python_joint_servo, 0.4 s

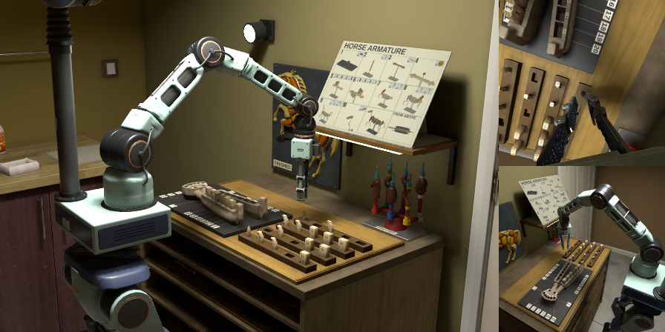R joints -12 46 -28 82 23 58 34, 602 -55 120, -1 0 -100, 81 58 0, 23. Torso joints 407. Base. Camera -711 -1538 767, 57 77 -27, 80 -60 1
arm.servo_j([-0.211, 0.801, -0.483, 1.434, 0.405, 1.014, 0.586])
arm.gripper.move(0.023)
torso.move(0.407)
base.move(0.000, 0.000, 0.000)

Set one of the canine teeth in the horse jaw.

arm.servo_j([-0.185, 0.847, -0.461, 1.434, 0.422, 0.955, 0.552])
